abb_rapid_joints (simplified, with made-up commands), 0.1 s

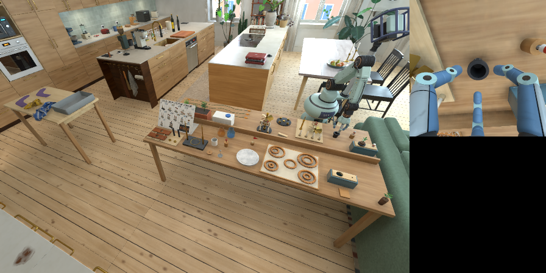R joints 6 25 133 4 15 -39, 333 -36 94, 0 0 -100, 87 49 0, 66, tips 0 -41 147, 36 21 146, -36 20 147. Torso joints 284. Base. Camera 1652 -1252 1236, -75 -3 -66, 1 100 -5
MoveAbsJ [6.0,24.6,132.9,4.0,15.1,-39.4], v10, fine, tool0;
g_MoveTo 66.2;
Set_thumb [0.0,-41.0,146.6];
Set_index [35.6,20.7,146.3];
Set_middle [-35.7,20.3,146.6];
Set_torso [284.4];
Set_base [0.0,0.0,0.0];

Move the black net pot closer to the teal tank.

MoveAbsJ [5.9,25.2,132.7,4.1,14.7,-39.4], v30, fine, tool0;
Set_thumb [0.0,-40.4,146.2];
Set_index [35.9,20.6,146.5];
Set_middle [-36.1,20.4,146.6];
Set_base [-0.3,-0.1,0.0];
